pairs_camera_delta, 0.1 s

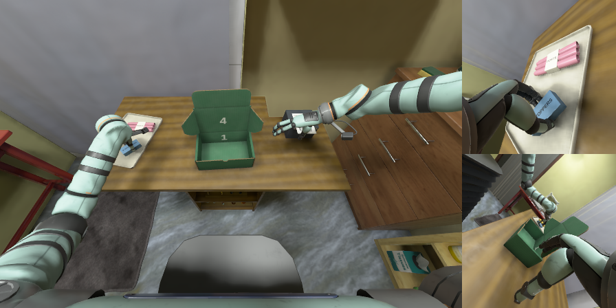R 201 -65 542, -26 44 86, -97 -16 -21, 81, tips 13 -10 103, 18 89 104, 3 89 105. L -428 -34 655, -7 59 80, 71 60 -38, 33, tips 13 -15 104, 18 -60 105, 3 -61 105. Base. Head 0 48. Camera 1318, 0 -53 -85

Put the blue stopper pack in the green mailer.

R: thumb thumb_x=+0 thumb_y=+0 thumb_z=+0 index index_x=+0 index_y=+1 index_z=+0 middle middle_x=+0 middle_y=+1 middle_z=+0 | L: position x=+0 y=+0 z=+0 grip=-16 thumb thumb_x=+1 thumb_y=-8 thumb_z=-1 index index_x=+0 index_y=+5 index_z=-1 middle middle_x=+0 middle_y=+3 middle_z=-1 | base forward=+0 left=+0 turn_left=+0.0
